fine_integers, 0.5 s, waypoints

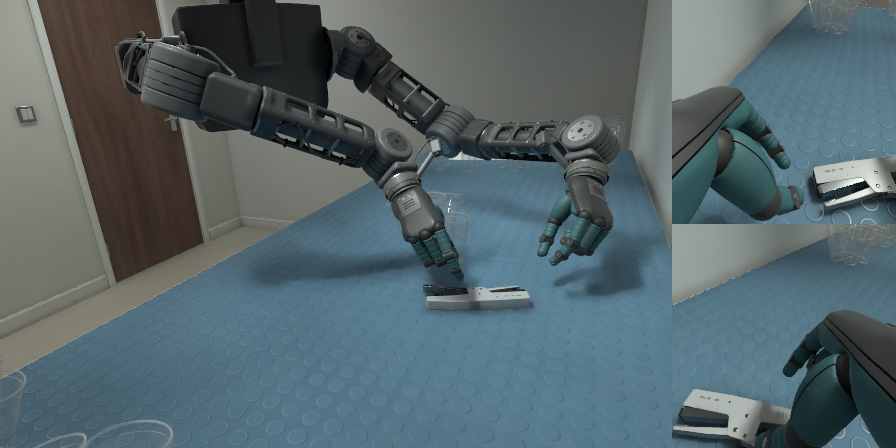R 578 126 76, 26 41 -87, 83 -56 -2, 40, tips 15 9 125, 15 84 125, 6 44 74, -10 40 66. L 639 271 75, -20 -50 -84, -93 38 0, 10, tips 15 -29 124, 15 -64 125, 6 -44 74, -10 -40 66. Base. Camera 1071 -292 365, -87 38 -31, 42 90 -9
57803,12627,7595,-24974,-13130,-6386,3966,1523,950,12463,1515,8445,12538,643,4386,7434,-980,4020,6638,63901,27101,7508,14714,-21858,4337,983,1517,-2907,12415,1531,-6389,12486,613,-4390,7447,-1000,-4042,6594,0,0,0

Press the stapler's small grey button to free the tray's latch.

58572,13795,7015,-24298,-14205,-6490,3976,1526,864,12449,1506,8406,12538,645,4388,7444,-980,3992,6631,64720,28110,6893,14291,-21667,4457,996,1506,-2835,12410,1488,-6405,12496,605,-4375,7471,-971,-4041,6621,-6,15,1
